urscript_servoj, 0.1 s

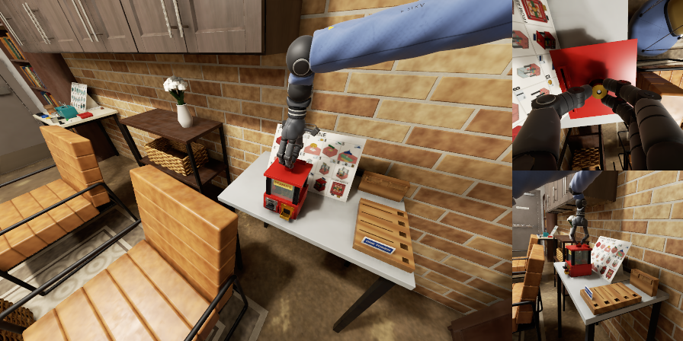R joints 126 27 -116 108 -73 29 24, 704 -111 208, -2 1 -100, -80 59 3, 15, tips 0 -20 176, 15 18 178, -15 17 178. Torso joints 602. Base. Head 4 37. Camera 130 -22 587, 80 7 -60, 7 -100 -2
servoj([2.2008, 0.4632, -2.0284, 1.8781, -1.2676, 0.5120, 0.4218])
rq_move(230)
set_thumb([0.000, -0.020, 0.176])
set_index([0.015, 0.018, 0.178])
set_middle([-0.015, 0.017, 0.178])
set_torso([0.602])
set_base([0.000, 0.000, 0.0000])
set_head([0.0705, 0.6482])

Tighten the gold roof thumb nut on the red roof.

servoj([2.1814, 0.4799, -1.9966, 1.8845, -1.2874, 0.4961, 0.8221])
rq_move(254)
set_thumb([0.000, -0.007, 0.171])
set_index([0.015, 0.009, 0.175])
set_middle([-0.015, 0.009, 0.175])
set_base([0.000, 0.000, -0.0001])
